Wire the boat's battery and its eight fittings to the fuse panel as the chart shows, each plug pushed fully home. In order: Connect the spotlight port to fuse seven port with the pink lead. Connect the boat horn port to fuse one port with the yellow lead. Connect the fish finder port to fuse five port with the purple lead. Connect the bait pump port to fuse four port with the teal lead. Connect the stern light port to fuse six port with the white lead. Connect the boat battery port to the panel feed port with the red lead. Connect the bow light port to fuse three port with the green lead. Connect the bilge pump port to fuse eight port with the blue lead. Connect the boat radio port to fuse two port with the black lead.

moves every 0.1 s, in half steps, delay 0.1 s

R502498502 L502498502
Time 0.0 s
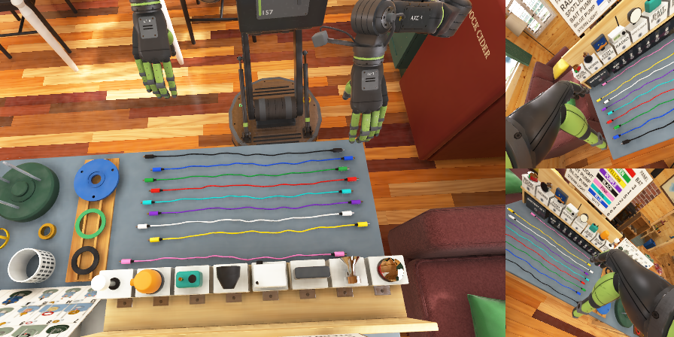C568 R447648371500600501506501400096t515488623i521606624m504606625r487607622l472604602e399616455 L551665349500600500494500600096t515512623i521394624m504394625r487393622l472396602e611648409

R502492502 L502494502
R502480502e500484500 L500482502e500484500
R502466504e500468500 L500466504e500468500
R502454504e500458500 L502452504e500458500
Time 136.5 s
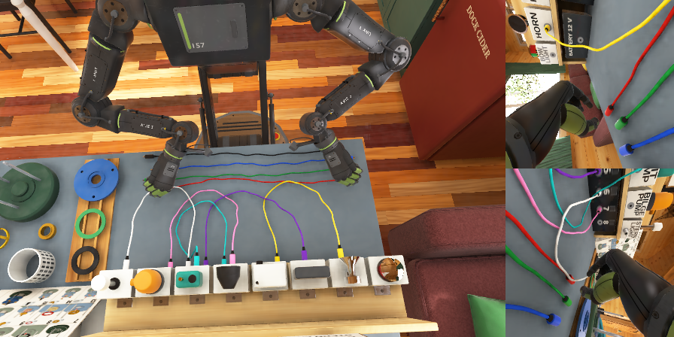C568 R411735331426567492505493400012t516528624i515566626m506543574r490540566l479539560e372697381 L569733336573569498496507600012t515472624i515434625m506456575r490460566l479461560e590683410

hold
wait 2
R496500500 L496498502
hold
L498496500
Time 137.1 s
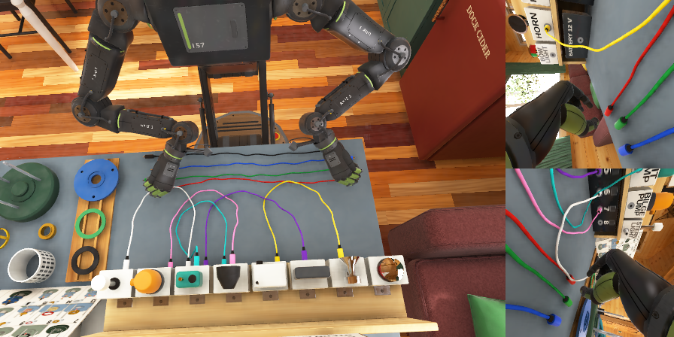C568 R410735331426567492505493400012t516528624i515566626m506543574r490540566l479539560e372697381 L568733336573569498496507600012t515472624i515434625m506456575r490460566l479461560e590683409

R498498502
hold
R498498504 L498498502
R499500518
R499502534
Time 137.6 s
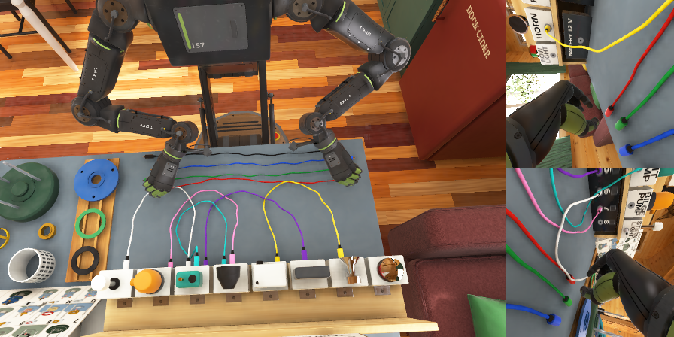C568 R410735331426567492505493400012t516528624i515566626m506543574r490540566l479539560e372697381 L568733336573569498496507600012t515472624i515434625m506456575r490460566l479461560e589683409

R497506540e495512528
R495510536e499516538
R495516526e501516534
R498520514e503512526
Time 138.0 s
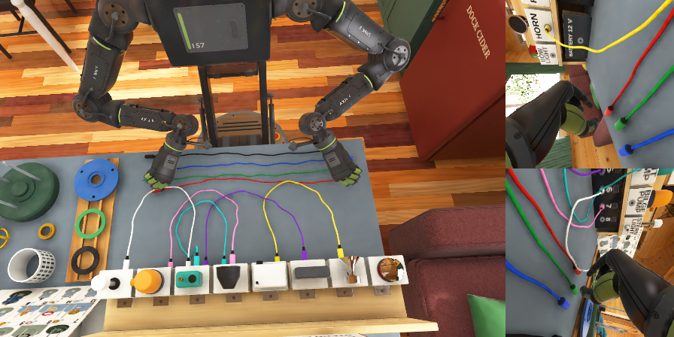C568 R410737338427567492505493400012t516528624i515566626m506543574r490540566l479539560e371699387 L568733336573569498496507600012t515472624i515434625m506456575r490460566l479461560e589683409

R498516502e505510516
R500508492e506508510
R499502484
R499498476
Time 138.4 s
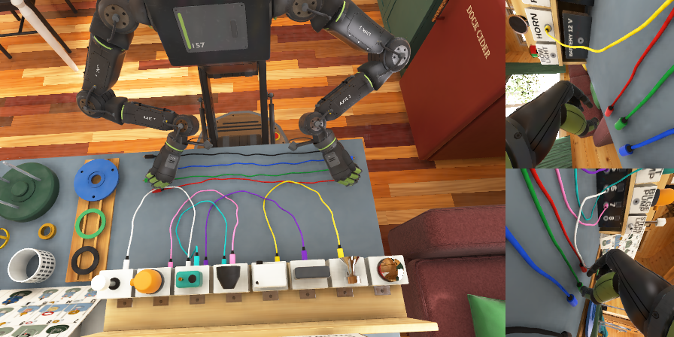C568 R410740339426567492505493400012t516528624i515566626m506543574r490540566l479539560e372701391 L568733336573569498496507600012t515472624i515434625m506456575r490460566l479461560e589683409

R501500474
R501504476
R501504476
R501504478
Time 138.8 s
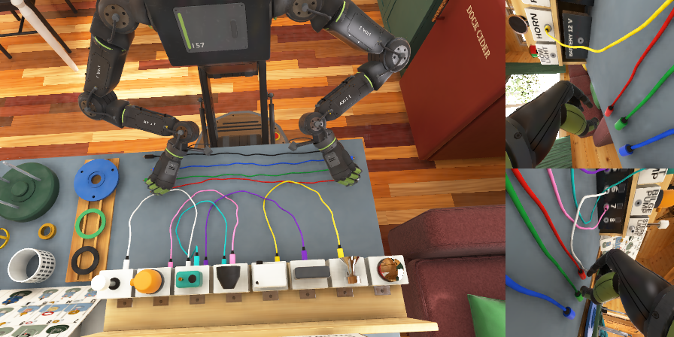C568 R410741334426567492505494400012t516528624i515566626m506543574r490540566l479539560e373701389 L568733336573569498496507600012t515472624i515434625m506456575r490460566l479461560e589683409

R500502488
hold
hold
R500488502502500498500
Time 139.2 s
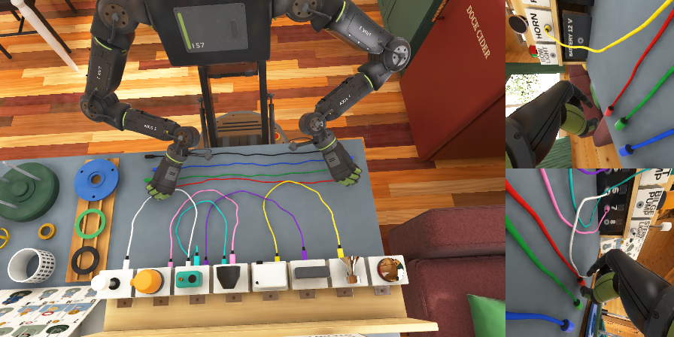C568 R410742330426567492505493400012t516528624i515566626m506543574r490540566l479539560e374701387 L568733336573569498496507600012t515472624i515434625m506456575r490460566l479461560e589683409

R498478502506500500500t499505500i500495500
R494476502506500500500
R488478504506500500500t500503499i501495499
R480482505506500500500t501512497i502487496m500500498r500500498l500500498
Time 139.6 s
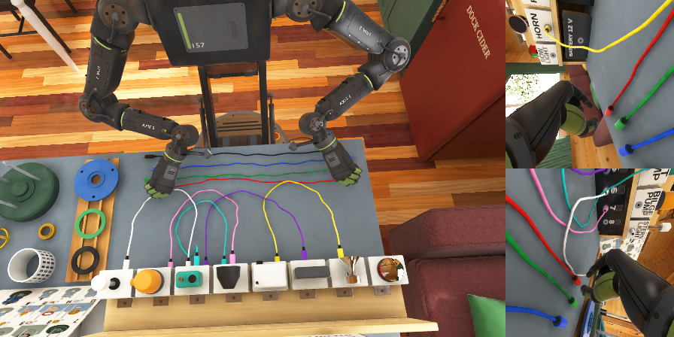C568 R410738330427568494505497400007t515531624i515563626m506543574r490540566l479539560e374701387 L568733336573569498496507600012t515472624i515434625m506456575r490460566l479461560e589683409

R476488507506500500500t500501500i500499500m499500500r500500501l500499500
R476496505508502500500m500500501r500500501
R482500503508502500500i499506502m500500501l500500501
R490500502
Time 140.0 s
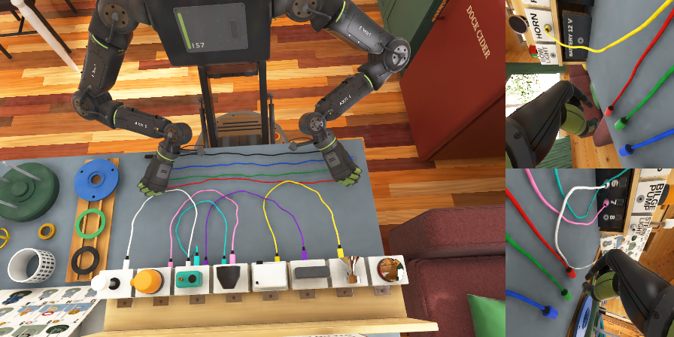C568 R405736331426568498505502400000t515535624i516558625m506543574r490540566l478539559e370698387 L568733336573569498496507600012t515472624i515434625m506456575r490460566l479461560e589683409

Rt500499500
hold
hold
R498510500
R498524498
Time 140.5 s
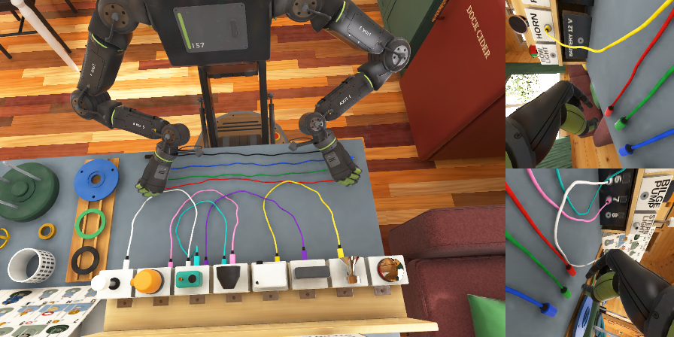C568 R404736332426568499504504400004t515533624i516560625m506544574r490540566l478539560e369698387 L568733336573569498496507600012t515472624i515434625m506456575r490460566l479461560e589683409

R500528498
R500526498t500494500i499507500
R500518498t500493500
R500510498
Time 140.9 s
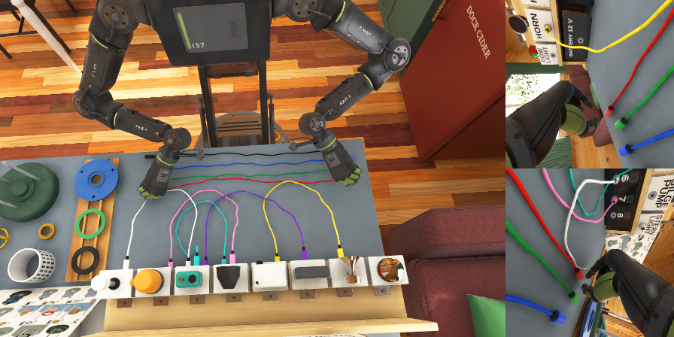C568 R404742331426567499504504400006t515532624i515561625m506544574r490540566l478539560e370699388 L568733336573569498496507600012t515472624i515434625m506456575r490460566l479461560e589683409

R502504498
R506500496
R514498496498498500500i500501500e508500490
R524498501498496500500e512504488 L500500502
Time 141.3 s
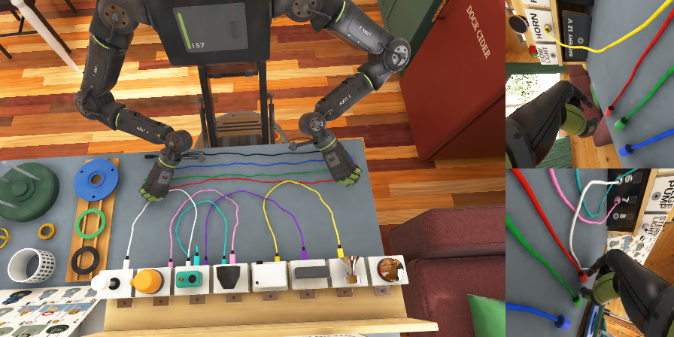C568 R405743330426567499504504400014t515526624i515566625m506544574r490540566l478539560e372700388 L568733336573569498496507600012t515472624i515434625m506456575r490460566l479461560e589683409

R530498503498496500500 L498510502500502500500
R532498505496496500500 L498520502
R530498505496496500500 L498528504500502500500
R524500507496494498500 L498532504500502500500
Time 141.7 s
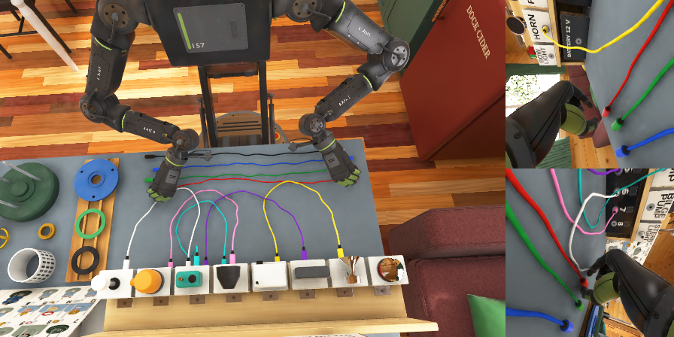C568 R411743330426567496507502400014t515526624i515567625m506544574r490540566l478539560e375702386 L568736336573569498497507600012t515472624i515434625m506456575r490460566l479461560e589684410

R502502508490488498500 L498528502
R482504509486482498500 L498522502
R482508507490488498500 L498514502
R492510506496496500500 L498506502
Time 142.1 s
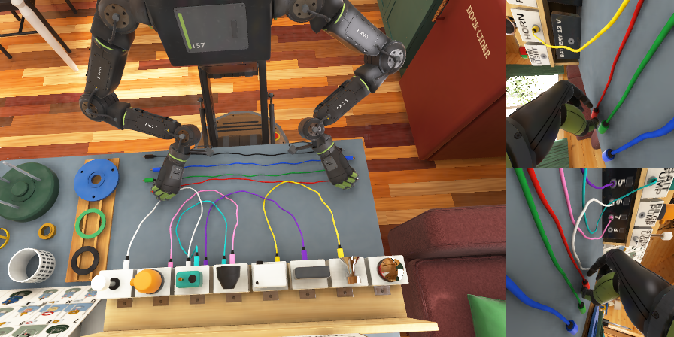C568 R413744331428568485516495401014t514526624i515567625m506544574r490540566l478539560e372701389 L568742336573569497497507600012t515472624i515434625m506456575r490460566l479461560e587686410

Rt503499501 L500504500
Rt505499501 Lt502501501
Rt506498501
Lt504501501
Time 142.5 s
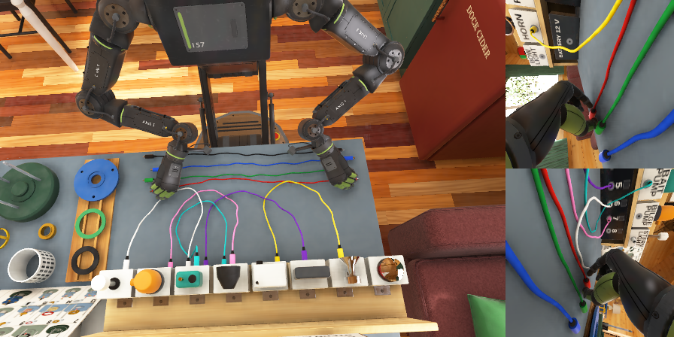C568 R412744331428567482518493402013t511528624i515567625m506544574r490540566l478539560e371700389 L568743336573569497498507600011t512472624i515434625m506456575r490460566l479461560e587687410

Rt507498501
Rt508497502 L500500502t505501500
R496504500t506504501i500494500 Lt504495500i501504500
Rt504501500i500497499 Lt502495500i500504500
Rt504508498i501492498m500500498r500500498l501500499 Li500504500
Rt504514497i502488497m500500497r500500497l501500497 Lt502494500i500504500
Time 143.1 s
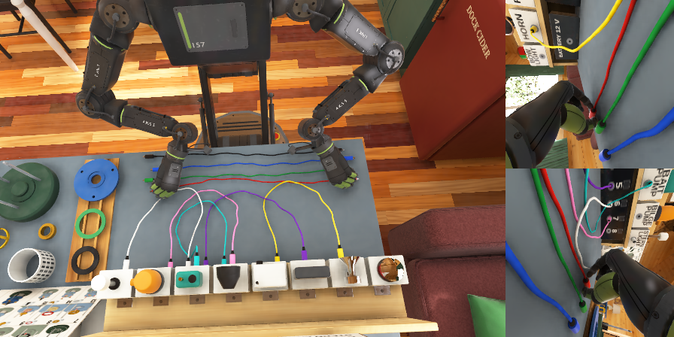C568 R412744331428567482518493402010t512528624i515563625m506543574r490540566l478539560e372700389 L568743337573569497498507600007t513469624i515438625m506456575r490460566l479461560e587687410

R496504500t505515497i502488497m500500497 L500498498t502495500i500504500
Rm500500497r500500497l501500497 Lt502497500
Rm500500497r500500497l501500497 Lt503494498i501505498m500500499
Rt503509497i501490497m500500497r500500497 Lt503490497i502509497m500500497r500500497l500500498
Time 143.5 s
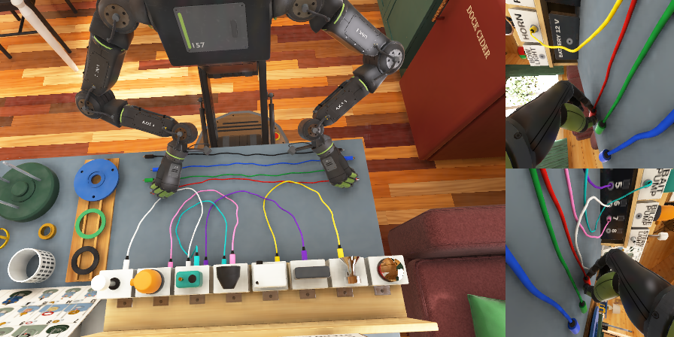C568 R412744331428567482518493402001t513535623i516559624m506544570r490540562l479539556e371700390 L568743337573569497498506600003t513466625i516440626m506456575r490460566l479461560e587686410

Rm500500497r500500497l500500498 Lt503489497i502509497l501500497
Ri502490497m500500497r500500497l500500498 Lt502494498i500505498m500500497r500500497
R498504502 Lt502495499i500504499m500500497r500500497l501499497
R498500502m500500497r499501498l500501498 L498494500m500500497
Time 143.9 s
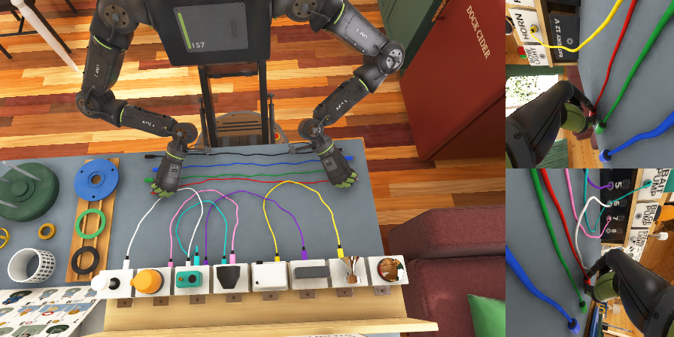C568 R412744331428567482518493402001t513535623i516559625m506544567r491540559l479539553e371700390 L568743337573569497498507600002t513465624i516441625m506456571r490460563l479461557e587686410

R498494504 L498488502m500500497r500499497l500500498
R500486506 L496480504500502500500m500500497l500499498
R504476510500498500500t502506499i500494498m500501498r500501499l500501499 L496476510502506500500
R507472522500494500500t502503500i500497499m500501499r500502499 L495472522504512498500
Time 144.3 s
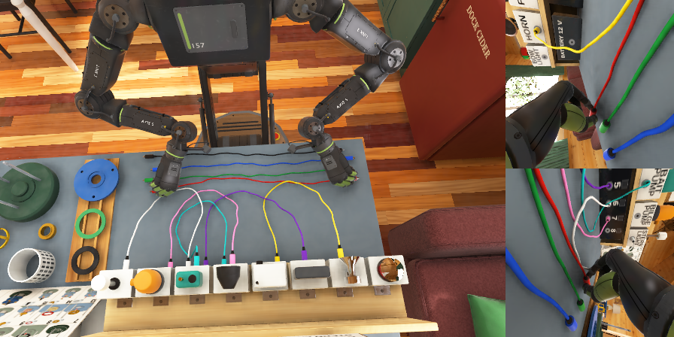C568 R412742332428567482518493402001t514535623i516559625m507544564r490541557l479540552e371700390 L567740337573569496499506600003t514466624i516441625m507456567r490459559l479460554e588686411

R509472534502490500500m500501501r500502500l500501501 L493472534506516498500
R513474544502486500500m500500502r500501501e484490509 L491474544510524498500
R516476549500482500500i500496499e484490509 L490478548512528498500t500495498m500500499r500499500
R527474537500480502500 L491478536512530498500
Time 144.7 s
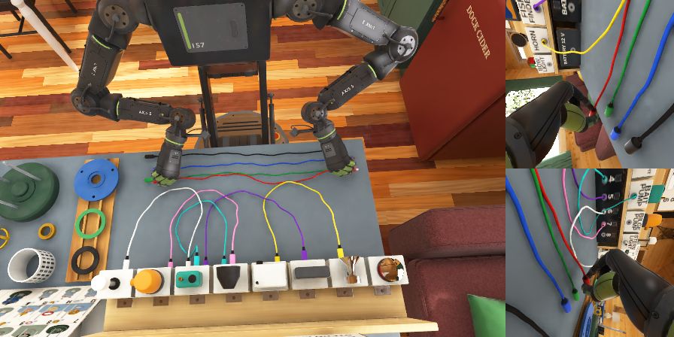C568 R415736339430568476527494404003t515534624i516559625m507545565r490543557l478541552e368699391 L566735344572568489514500599002t514466624i516441625m507456567r490459559l479459553e593678414

R539472517502478502500t500505499m500500501r500499501 L491478516512532496500
R554468490502476500500t500504499 L494478488510532496500
R565466468502474500500 L495478466510532496500
R571462456502472500500i501495499 L496476452508532496500i501506498
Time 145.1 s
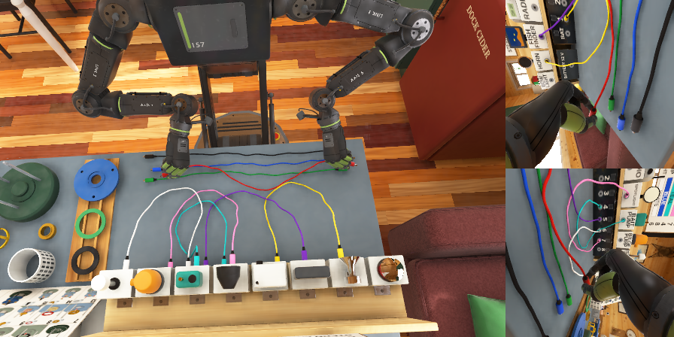C568 R425730340435568465544495410003t515534624i516559625m507544565r490542558l478541553e369699390 L564730345570568478537492592002t514466624i516441625m507456566r490458559l479459553e599666416

R574462450500470500500e538498445 L496476448508532496500t500493498i501507497m500500499r499499499l500500499
R576460448500470500500t501505499e538494441 L496474446506532496500t500492498i501508497m500500498r499499498
R576460448502470500500t501507498i501494498r500501499e540490443 L496474446504532498500t501490497i502509497m500499498l500499498
R574460450502470500500t501508498i501493498m500500499 L494474446504532498500t502489497i502510497m500499498r500499498
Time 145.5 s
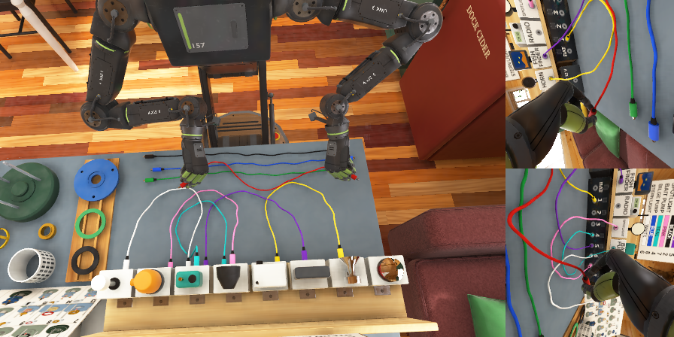C568 R442722329444567452562496422003t515534624i516559625m507544566r490542558l478541553e378699378 L563725333565567465558485580002t513465624i516441625m507456565r490458558l478459553e601660414

R574460450500470500500t501509497i501491497m500500498r500501498l500500499 L496474448504534498500t502488496i502511496
R576464452500470500500t501511497i501490497 L494476450502532500500
R577468456502470500500t502512496i502489496 L493476454502528500500m500500499r500500499
R581476465502470500500m500500499 L491478460500526500500
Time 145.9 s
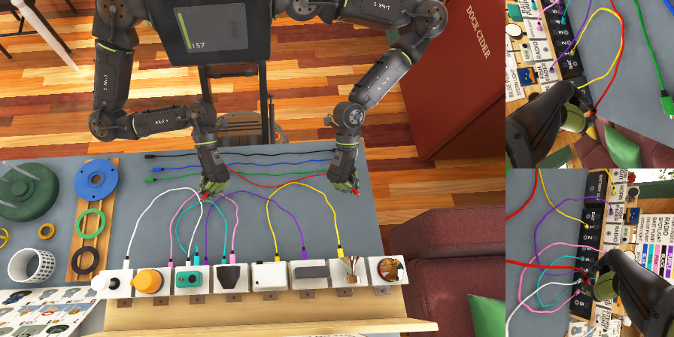C568 R460714317455568441578498438002t515535624i516558625m507545564r490543557l478541552e387696367 L562720320556567452576482563002t513465624i516442625m507455563r490457556l478458551e601656411

R585484471502470500500t502512496i502489496e543480459 L491480468500524502500
R591492477500468500500l500500499e547482464 L489482474500520502500
R595498483500468498500e551486470 L489484478498516502500
R595502485502470498500e555486474 L487486480498514502500t502493498i501507498
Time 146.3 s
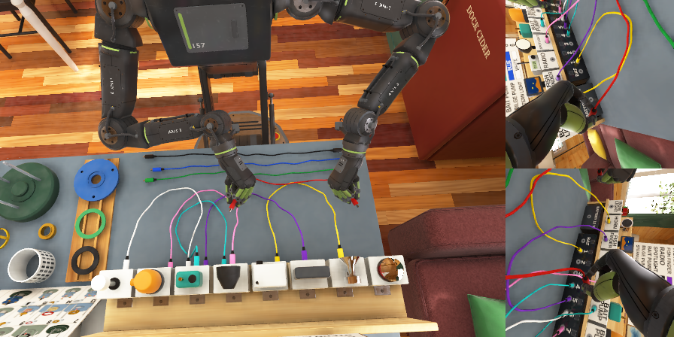C568 R481712311469568433591500458002t515535624i516558625m507545563r490543556l478541551e398692358 L560717313547568443585483550002t513465624i516442625m507455563r490457556l478458551e601655409

R597502483502470500500e557482476 L487486480500514502500t502496499i500504499m500500501
R595504483502470500500e557480478 L487486480500516502500m500501502r500500501l500500501
R591508483502470498500e555480480 L489488480498516502500r500501502l500501502
R579514479500472498500 L491498476498518504500m500501502
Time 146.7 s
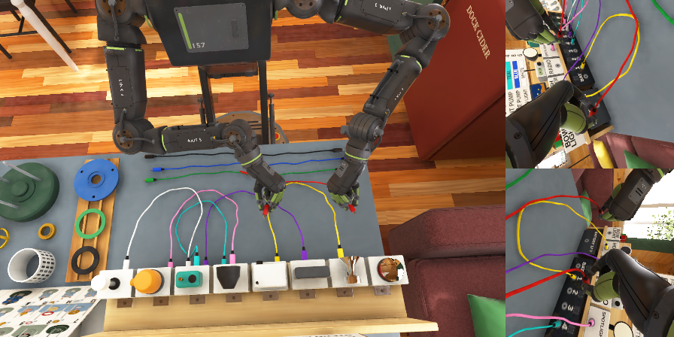C568 R503713306484569429598501479002t515535624i516558625m507545563r490543556l478541551e411689353 L558714307539568438591485540003t514466624i516441625m507455564r490457557l478458552e601656406

R563522472500476498500 L491512472500520506500
R541532467502482500500 L495524468500520508500
R523540463502486500500 L499532464498520508500
R509544460500488498500 L501538462498522508500
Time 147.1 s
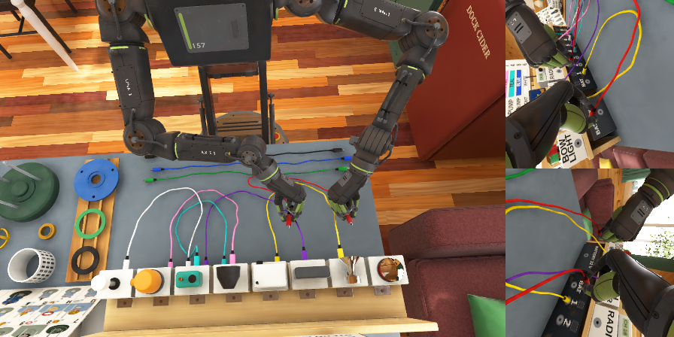C568 R516719299495570429600501495002t515535624i516558625m507545563r490543556l478541551e420685350 L556718300526569433596489526002t514466624i516441625m507456565r490458558l478459553e600657402

R501544462500490498500 L501540462498522510500e477548469
R497546462500492500500 L499540464498520510500e469568475
R497544458500494500500 L499542462500518510500
R499540458500494498500e524478489 L501538458498516508500
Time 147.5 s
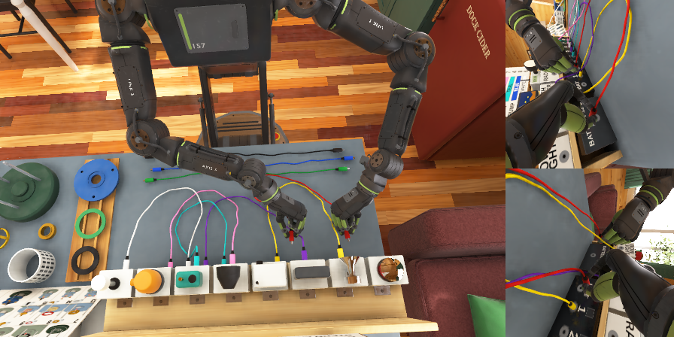C568 R517729290500570429600501502002t515535624i516558625m507545563r490543556l478541551e423684349 L557728291511570429599497512002t514466624i516441625m507456565r490458558l478459553e595666395

R497530462e523470483 L499530464498512506500
R497518470500498500500 L497518472500508502500
R497508482t501508498i501493498r500501499 L499506482
R498500490t501505499i500496499l501500501 L498498490498500500500
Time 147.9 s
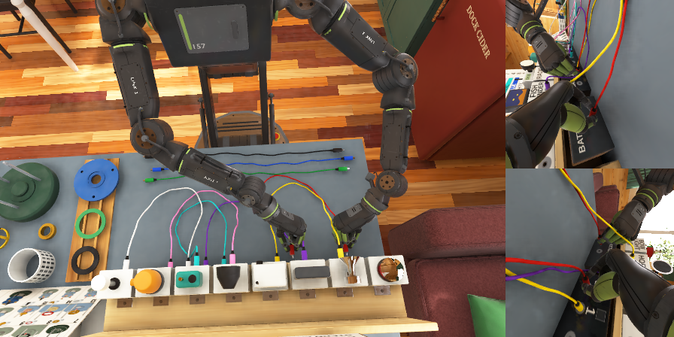C568 R518736282503570429600501504002t515535624i516558625m507545563r490543556l478541551e427679347 L557734283502570429600501503002t514466624i516441625m507456565r490458558l478459553e587676388

R498498496m500500501r500500501 L498498496
Rm500500502r500499502l501500502 L498498500
hold
hold
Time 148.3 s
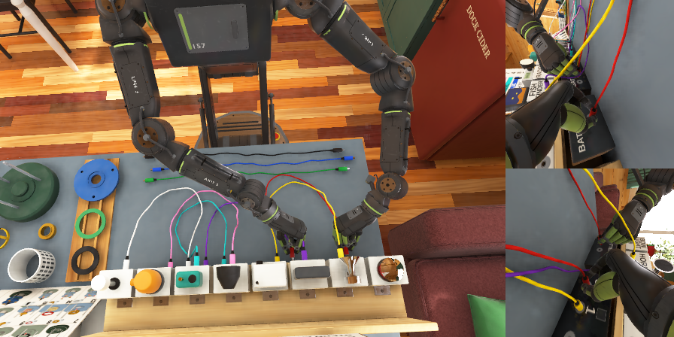C568 R518736281503570429600501505003t515534624i516559625m507544564r490543557l478541552e428678346 L557734282502569428600501504002t514466624i516441625m507456565r490458558l478459553e586677386

hold
R498498504
hold
R496498504
hold
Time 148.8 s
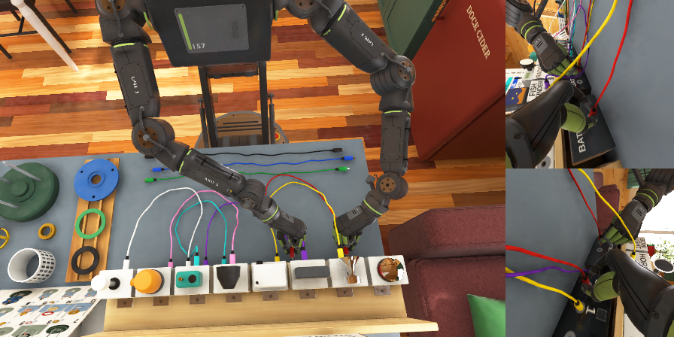C568 R518736281503570429600501504003t515534624i516559625m507545565r490542558l479541553e428678346 L557734282502569428600501504002t514466624i516441625m507456565r490458558l478459553e586677386

hold
hold
R506500498500496500500t501508498i501493498m500500501r500499501l500499501 L496498496504502498500t502493498i501506498m500500501r500500501
R510502490500492500500t501512496i502489496r499500500 L492500488506502496500t502489497i501510497m500499500r500499500l501500500
R508500488t501513496i502488496m500500499r499500499l500500499 L492500486t502488496i502511496m500499499r500499499l501499499
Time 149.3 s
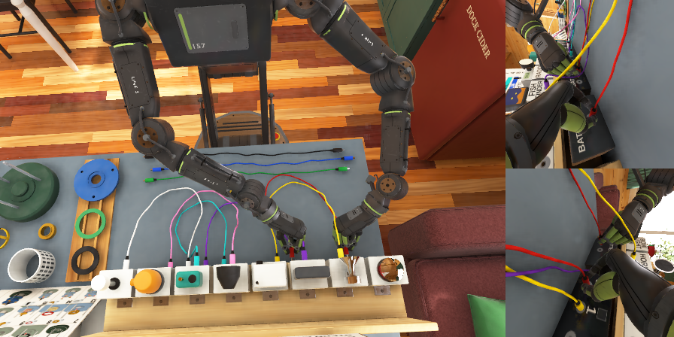C568 R518736281504570429600501506002t515534624i516559625m507544565r490542558l479541553e429678346 L557735282502570429600500503002t514466624i516441625m507456565r490458558l478459553e585677385

R504500490r500501498 L494500492m500499498r500499498
R502500492i502488496m500500498r500501498 L494500494i502511496l500499498
R502500492t502514495i502487495l500501499 L494498492m500500498r500500498
R498498494t502517494i503484494 L496496492
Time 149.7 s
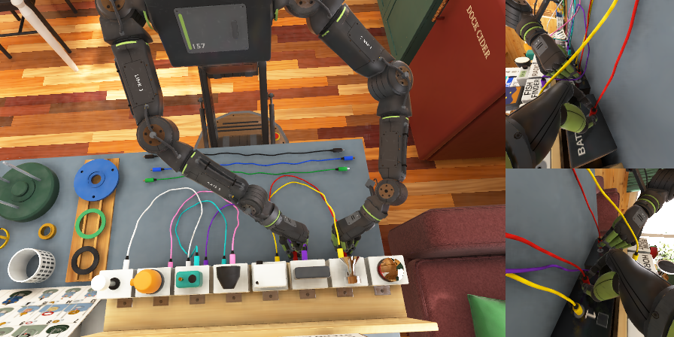C568 R520737278505570429600501508002t515535624i516558625m507545564r490543557l478541552e433675346 L556735279503571430600499503002t514465624i516441625m507455564r490457557l479458552e583677382

R494496496t502520493i503481493
R494496496500502500500t502522491i504479491 L500496498500500500500
Rt502525490i504476489m500501499
Rt502528488i505474487 Lt502487496i502513496
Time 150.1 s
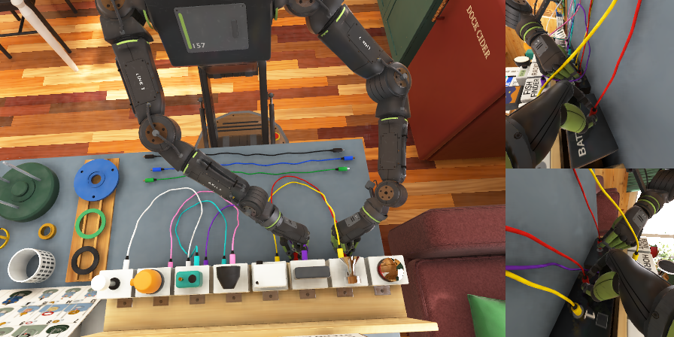C568 R520737277505569428600501508001t516535624i516558625m507544563r490543556l478542551e434674346 L556735278502572430600499503002t514465624i516441625m507455563r490457556l478458551e582678381

Lt502484495i502515494
Rt503529487i505473486 Lt503479492i503520491
R494496498i505472486 L498498498t503476490i504524489
Rt503530486 L498498496t504473488i505526488
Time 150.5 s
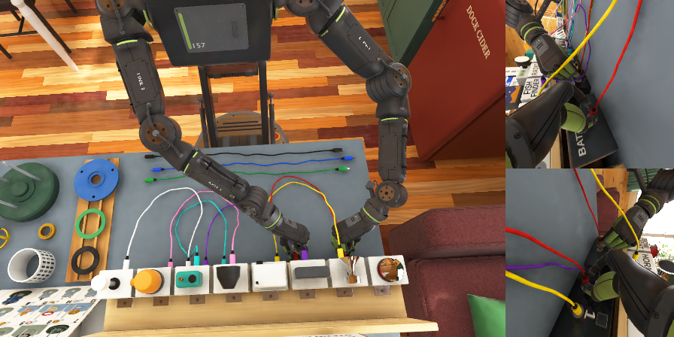C568 R520737277505569428600501508001t516535624i517557625m507545563r490543556l478542551e434675346 L556735278502572430600499503001t514464624i516442625m507455563r490457556l478458551e582678381

R492498496 L500496496t504471487i505527487
R490498492 L500496494
R490496490 L500496492
R490496488 L500496490
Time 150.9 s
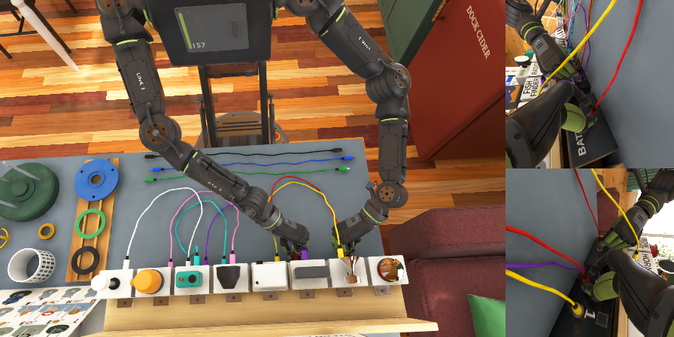C568 R520737277505569428600501508000t516536624i516558625m507545563r490543556l478542551e434674346 L556735277502572430600499503000t514464624i517442625m507455563r490457556l478458551e582678380

R488498486 L500496488
R489498484e506498502 L500496486
R487498482 L501496484
R485500479 L501496482
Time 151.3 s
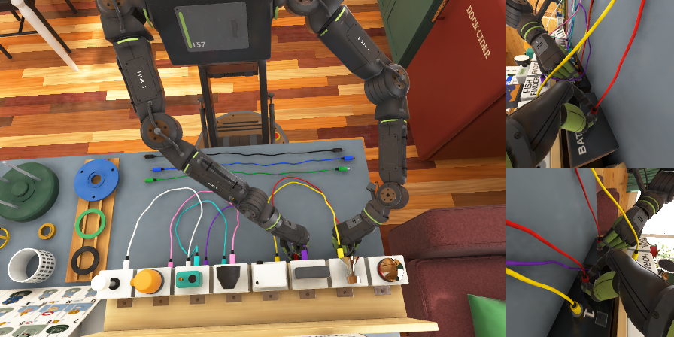C568 R520737276506569428600501509000t517536624i516558625m507545563r490543556l478542551e435674346 L556735277502572430600499502000t514464623i517442625m507455563r490457556l478458551e581678379

R485500477 L501498480
R483500477 L503498480
R483500477
hold
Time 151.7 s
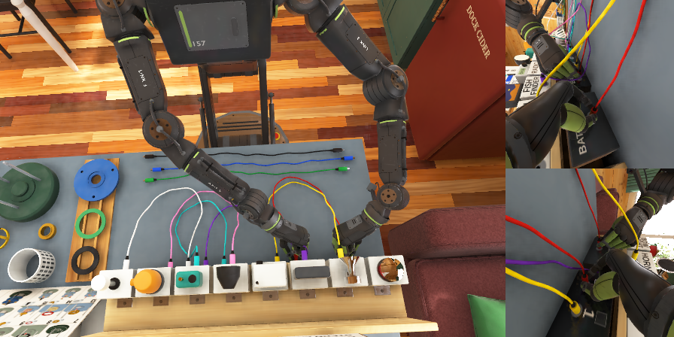C568 R520736275506569428600500509000t520537624i516558625m507545563r490543556l478542551e437673346 L556735276502572431600499502000t515463623i517442625m507455563r490457556l478458551e580678378

hold
R483502481 L501498480
R481502481 L499498480
hold
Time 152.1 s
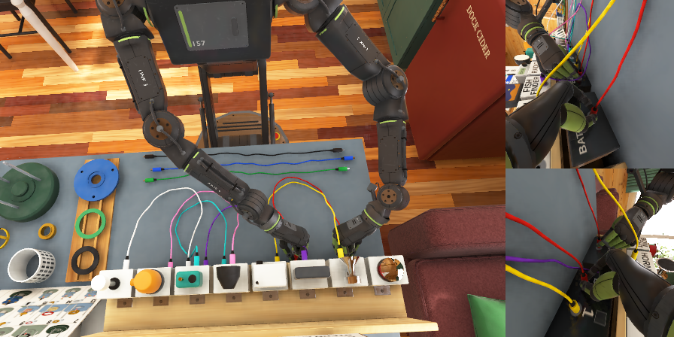C568 R520736275506568427600500509000t521538623i516558625m507545563r490543556l478542551e437673346 L556735276502572431600499502000t515463623i517442625m507455563r490457556l478458551e580678378

R477502479 L496500486
hold
R477502479
hold
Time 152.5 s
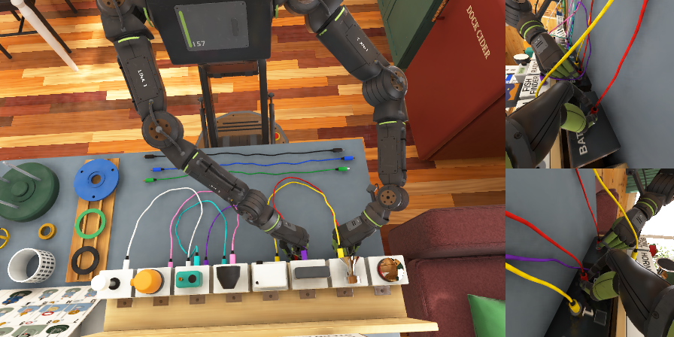C568 R520736275507568427600500510000t522538623i516558625m507545563r490543556l478542551e436673346 L556735275502572430600499503000t515463623i517442625m507455563r490457556l478458551e579678377

hold
R484502487 L496498492
R490500494 L498498496
R494500496 L498496498
